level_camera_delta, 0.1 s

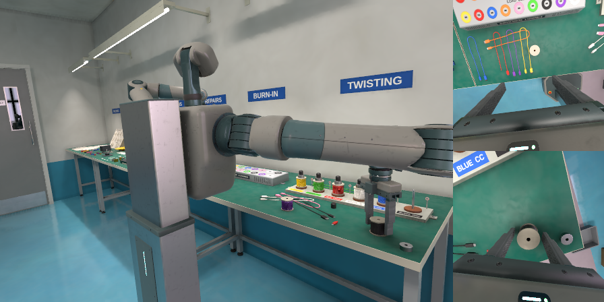R 498 429 844, 0 100 0, 21 0 -98, 74. L -139 173 1500, 0 100 0, 68 0 -74, 128. Base. Camera 456, -1 16 99, 100 6 0

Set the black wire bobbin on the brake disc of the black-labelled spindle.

R500502500500500500500 L500500500 B500500500
